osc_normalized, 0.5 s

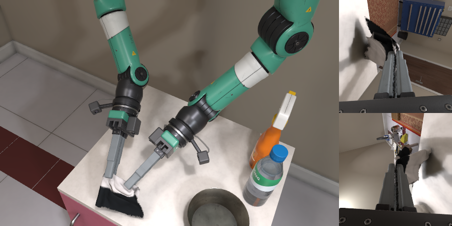R 295 -23 832, 88 26 -39, -44 16 -89, 3. L 296 29 832, 86 -32 -39, 44 12 89, 3. Base. Camera 586 215 1451, -62 -24 -74, -43 90 7

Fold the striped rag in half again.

[-0.418, 0.013, -0.164, 0.037, 0.274, 0.036, 0.90, -0.411, 0.024, -0.165, -0.017, 0.281, -0.037, 1.00, 0.000, 0.000, 0.000]
